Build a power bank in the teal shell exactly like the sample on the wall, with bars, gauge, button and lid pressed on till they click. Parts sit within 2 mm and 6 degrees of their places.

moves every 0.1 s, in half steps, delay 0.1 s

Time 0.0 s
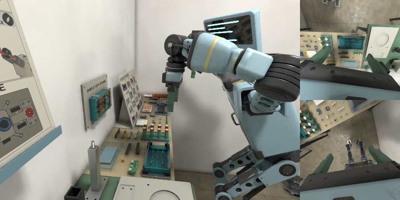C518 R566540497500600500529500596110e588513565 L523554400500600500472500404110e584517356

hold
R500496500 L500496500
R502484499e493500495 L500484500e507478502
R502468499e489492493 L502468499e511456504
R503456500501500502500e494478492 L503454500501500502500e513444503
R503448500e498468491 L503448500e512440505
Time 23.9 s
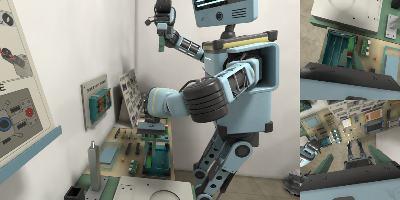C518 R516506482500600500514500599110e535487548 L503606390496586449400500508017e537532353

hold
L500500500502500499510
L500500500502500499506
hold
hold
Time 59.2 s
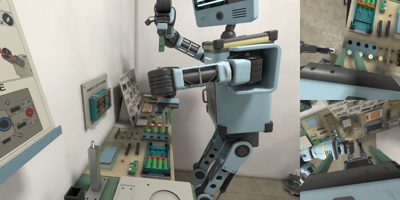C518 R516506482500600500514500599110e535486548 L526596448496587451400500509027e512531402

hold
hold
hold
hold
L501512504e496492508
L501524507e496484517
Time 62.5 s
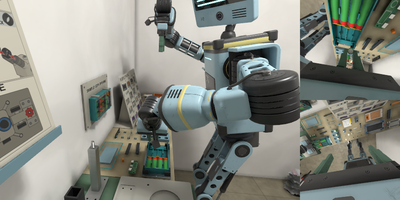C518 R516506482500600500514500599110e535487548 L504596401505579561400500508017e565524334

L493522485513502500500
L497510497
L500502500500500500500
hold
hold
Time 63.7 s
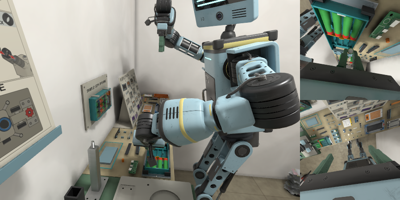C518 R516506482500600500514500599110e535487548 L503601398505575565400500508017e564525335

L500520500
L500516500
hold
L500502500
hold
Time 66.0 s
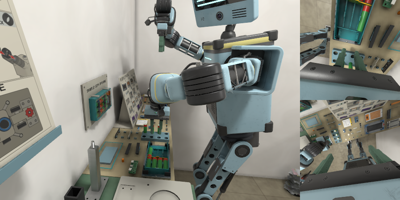C518 R516506482500600500514500599110e535487548 L510599428500600500400500508027e534522354

L519486570450500505500e411484656
L518490568451500504500
L515492563455500506500
L514498545467500504500
L509502529480500501500
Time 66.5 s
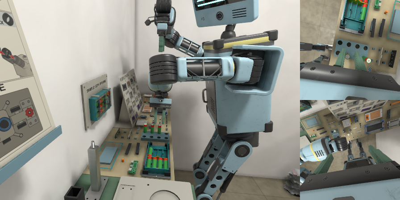C518 R516506483500600500514500599110e535487548 L515596447496590456400500509027e512520395

L503502513
hold
hold
hold
hold
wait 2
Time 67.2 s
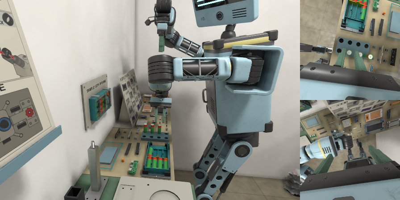C518 R516506482500600500514500599110e535487548 L516596449496587451400500509027e511521404

L501512504
L503524510
L504528507
L501526502501500502500
L500516500
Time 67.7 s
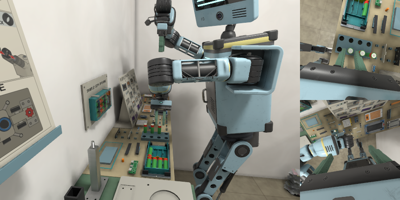C518 R516506483500600500514500599110e535487548 L516602450496587451400500509027e511524406

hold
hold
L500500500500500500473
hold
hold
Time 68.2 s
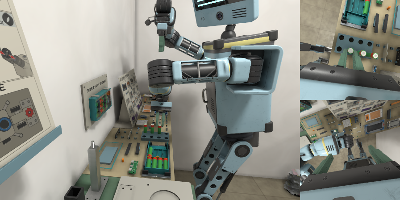C518 R516506482500600500514500599110e535487548 L516602450496587452400500509017e511525406

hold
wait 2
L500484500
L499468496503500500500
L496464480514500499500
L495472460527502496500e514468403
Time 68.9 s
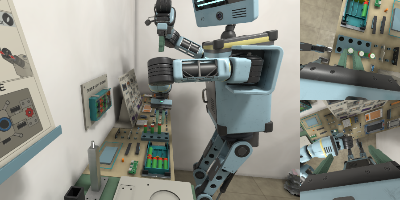C518 R516506483500600500514500599110e535487548 L516598450495589454400499509018e511523404

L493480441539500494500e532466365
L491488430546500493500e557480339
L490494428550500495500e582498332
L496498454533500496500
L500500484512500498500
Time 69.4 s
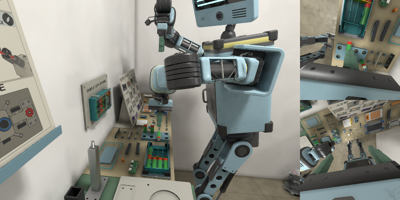C518 R516506482500600500514500599110e535487548 L514594432499600493400500509000e526517363

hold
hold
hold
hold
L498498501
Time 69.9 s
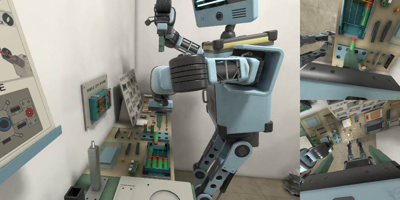C518 R516506482500600500514500599110e535487548 L514594432499600493400500509000e526517363

L496498508500500500527
L491512518500498500500
L486528524500496500500
L489530522
L493524514500498500500
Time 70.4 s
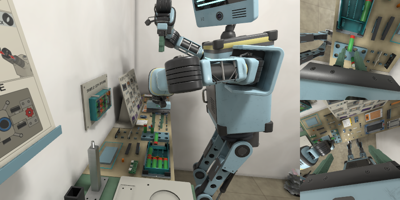C518 R516506482500600500514500599110e535487548 L512597436499600493400500507027e524519366

L497514505
hold
L500500500
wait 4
L500506497494502499500
L501516494487504500500
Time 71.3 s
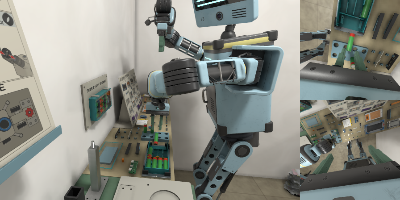C518 R516506482500600500514500599110e535487548 L511600437499600492400500507027e522521369

L502524493484504500500
L502528496487504500500
L500526497493504501500
L500522497
L502514499
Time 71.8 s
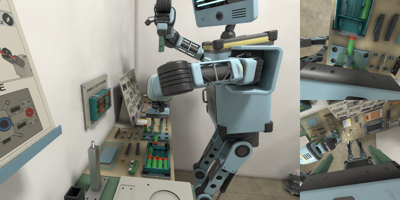C518 R516506483500600500514500599110e535487548 L511606436499598482401501510027e520524374

hold
hold
L498500501500500500473
L500500500
hold
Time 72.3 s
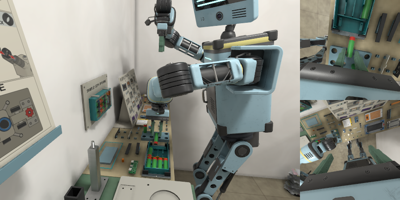C518 R516506482500600500514500599110e535487548 L511608436499598482401501511026e520525374

hold
hold
hold
L500482500
L500462497
L498438488497500500500e506460485
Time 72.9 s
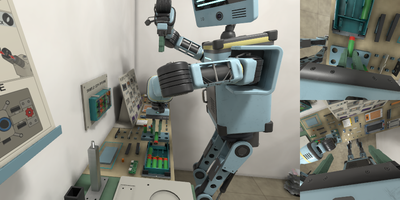C518 R516506482500600500514500599110e535487548 L511605436499598482401501511017e520524374

L500424472e516450472
L497444440496498501500
L494480411494498502500
L493514400493498501500
L491532404493498501500
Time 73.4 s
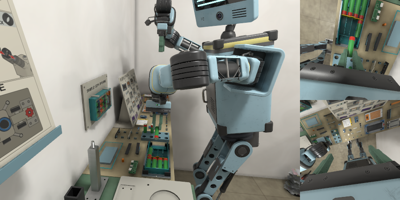C518 R516506482500600500514500599110e535487548 L510594418498598478400500509017e530516359

L494534430494500502500
L497528458
L499516483498500501500
hold
hold
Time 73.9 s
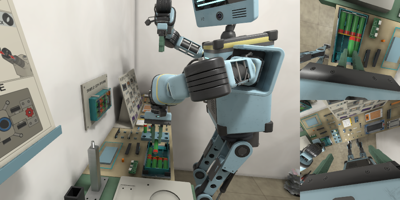C518 R516506482500600500514500599110e535487548 L510600407497597475400500509017e536519352

L500500500
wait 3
L499508498496500501500
L499516498493500501500e484500516
L497520500493500501500
L497520500494500499500
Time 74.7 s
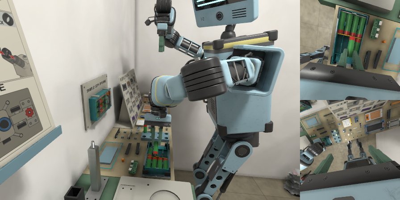C518 R516506482500600500514500599110e535487548 L510602406497596472400500509017e534519354

L500520500
L500518500
hold
hold
L500500500
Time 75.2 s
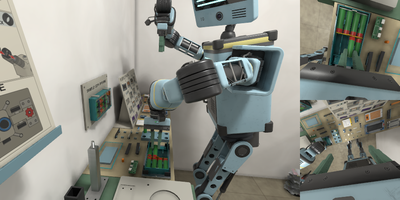C518 R516506482500600500514500599110e535487548 L509607406498595470400500509017e532521356

hold
hold
L500500500500500500510
L500500500500500500506
hold
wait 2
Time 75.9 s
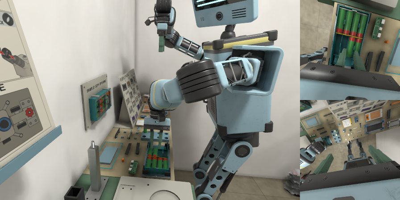C518 R516506482500600500514500599110e535487548 L509607406498595470400500509023e532521356

hold
L499492508498500501504
L498482523
L497476547493500501500
L496474571488500502500
L495476585488500502500e442492590
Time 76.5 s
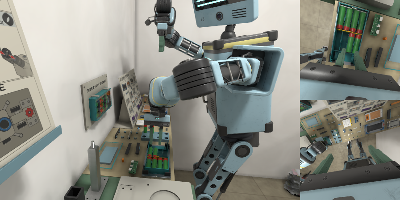C518 R516506482500600500514500599110e535487548 L509603412497595468400500509027e528520361

L494478588488500502500e446492599
L494480588487500503500e453494603
L494480588487498503500
L496484586488498502500
L495490582488500502500
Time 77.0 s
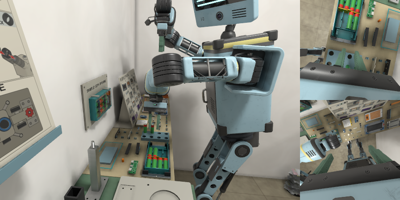C518 R516506482500600500514500599110e535487548 L507597438495590456400499508027e512519394

L496498561
L499502537496500501500
L500502516
L498502504
hold
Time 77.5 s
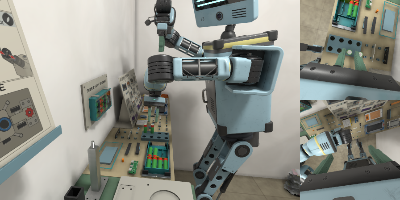C518 R516506482500600500514500599110e535487548 L506596450495587451400499508027e511521405

hold
hold
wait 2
L501512502
L502524506502502499500
L502528506
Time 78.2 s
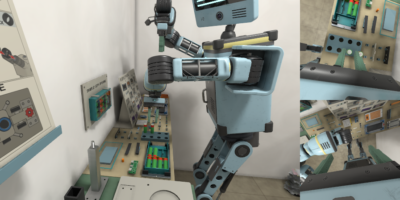C518 R516506482500600500514500599110e535487548 L507598450495587451400499509027e511521405

L501524502
L500514497
hold
L500500500
L500500500500500500473
hold
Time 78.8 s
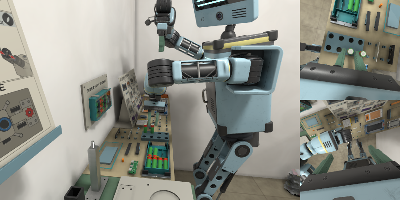C518 R516506482500600500514500599110e535487548 L507602451495587452400499509027e511524406

L500500500
hold
hold
hold
L500484500e498484501
L500468497502500499500
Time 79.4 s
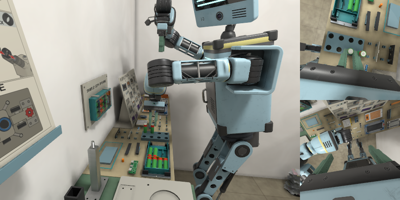C518 R516506482500600500514500599110e535487548 L507601451495587452400499509017e511523406

L503464479514500499500
L507472458527498496500
L509482438540500495500e533476361
L511490426549500493500e557482336
L513492425552500494500e582498329
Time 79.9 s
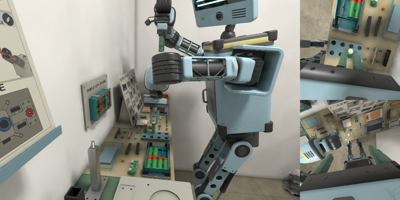C518 R516506482500600500514500599110e535487548 L508594438498598479400499509017e518517376

L514496426552500494500e604510340
L511496426552500494500
L512498423550500492500
L512500420553502492500
L512500420556500493500
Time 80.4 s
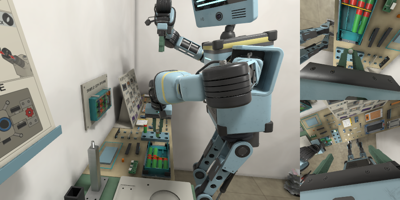C518 R516506482500600500514500599110e535487548 L512593417503596529400500509017e553521340

L509506420555500494500
L509514423552500494500
L506522438542500497500
L502526465524500501500
L501522486510502500500
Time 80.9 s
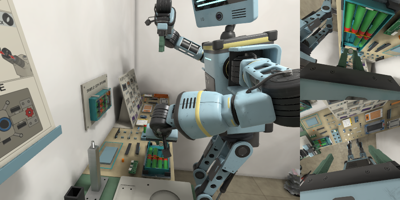C518 R516506482500600500514500599110e535487548 L514597399505577563400500508017e573522332

L500510497
L500502500500500500500
hold
hold
hold
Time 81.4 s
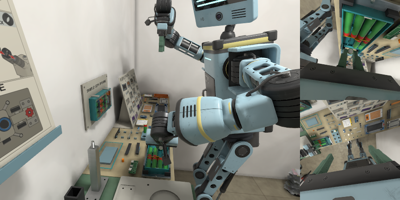C518 R516506482500600500514500599110e535487548 L514599398505576565400500509017e573523332

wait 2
L500500500
L499508498504500499500
L498516494506498498500
L498522494506498498500
L498524494506498498500
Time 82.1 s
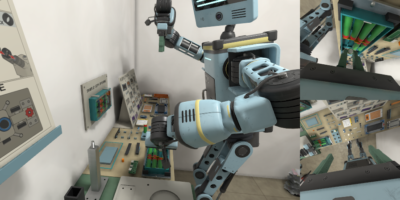C518 R516506482500600500514500599110e535487548 L514602397506573568400500508017e572523332

L499522498
L500518500
hold
hold
hold
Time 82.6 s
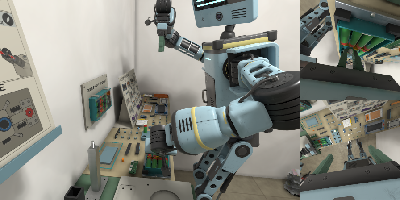C518 R516506482500600500514500599110e535487548 L514606397506572569400501507017e570524332

L500500500500500500510
L500500500500500500506
hold
hold
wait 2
L498494507496500501504
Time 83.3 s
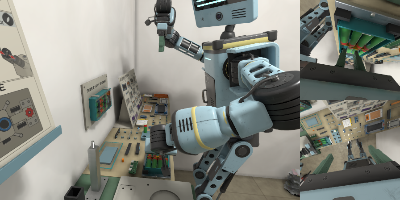C518 R516506482500600500514500599110e535487548 L514606397506572569400501507023e570524332

L496486517488502502500
L489484537476502502500
L485486557461500503500
L479488569453500505500e428490528
L477488573451500507500e405486545
